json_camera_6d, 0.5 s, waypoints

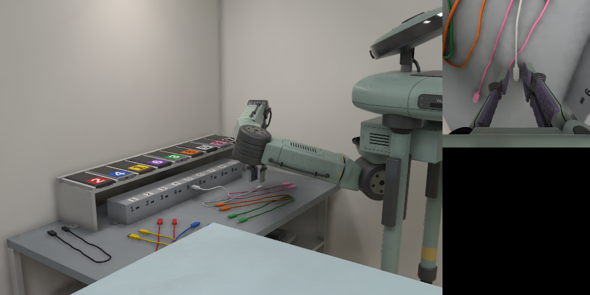R 133 105 1767, 2 97 24, -82 -12 56, 25. Base. Camera 570, -2 -97 -23
{"arm": {"position": [0.133, 0.105, 1.767], "rotation": [-0.573, 0.201, -0.794, -0.819, -0.122, 0.560], "gripper": 0.025}, "base": [0.000, 0.000, 0.000]}

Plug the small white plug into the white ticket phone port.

{"arm": {"position": [0.101, 0.108, 1.724], "rotation": [-0.612, 0.195, -0.766, -0.790, -0.134, 0.598], "gripper": 0.017}, "base": [0.000, 0.000, 0.000]}
